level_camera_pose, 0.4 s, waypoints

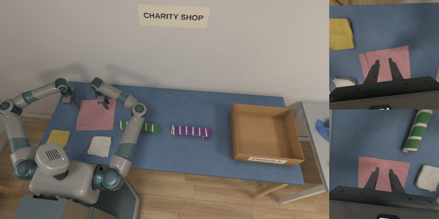R -462 1300 856, 1 100 0, 2 0 -100, 37. L -700 1300 852, 0 100 0, -2 0 100, 34. Base. Camera 2245, -1 85 53, 100 2 0
R385825464501600500502500400037 L325825463500600500498500600034 B500500500

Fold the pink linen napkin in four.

R384853463500600500503500400037 L325853462500600500497500600034
